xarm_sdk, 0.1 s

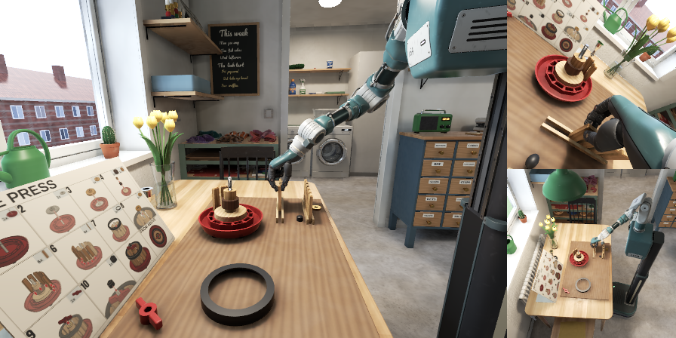R 425 -201 862, 0 1 -100, 98 19 0, 4, tips 15 39 124, 23 58 125, 5 57 126, -10 40 63, -21 39 56. Base. Camera 254 612 1136, 31 -92 -24, -95 -31 -1
arm.set_servo_cartesian([424.7, -201.1, 862.2, 179.9, -0.5, 101.0])
arm.set_gripper_position(37)
arm.move_thumb(15.0, 38.5, 124.3)
arm.move_index(23.1, 58.0, 125.2)
arm.move_middle(5.4, 57.3, 125.7)
arm.move_ring(-9.7, 40.0, 62.6)
arm.move_little(-20.6, 39.0, 56.2)
base.move(0.0, 0.0, 0.0)

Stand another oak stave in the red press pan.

arm.set_servo_cartesian([425.6, -202.1, 899.7, 179.9, -0.5, 101.0])
arm.set_gripper_position(0)
arm.move_thumb(18.9, 66.2, 111.5)
arm.move_index(20.8, 45.0, 119.3)
arm.move_middle(4.8, 41.7, 117.9)
arm.move_ring(-9.7, 40.0, 59.6)
arm.move_little(-20.1, 39.8, 54.4)
